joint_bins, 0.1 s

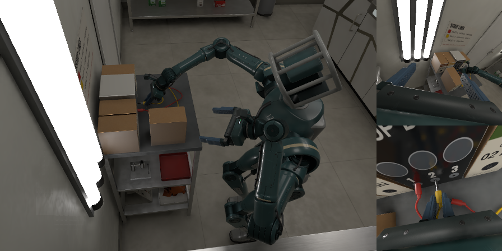R joints 97 41 -113 76 -97 42 33, 666 -259 53, 56 12 -82, 16 -99 -3, 15. L joints 97 59 -28 124 -92 95 46, 386 224 471, 84 -37 -40, -36 -93 10, 110. Torso joints 390. Base. Camera 481 812 1178, -3 -63 -77, -100 -2 5

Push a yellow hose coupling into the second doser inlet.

126 125 129 122 131 128 124 0 128 128 128 128 128 128 128 255 128 128 128 128
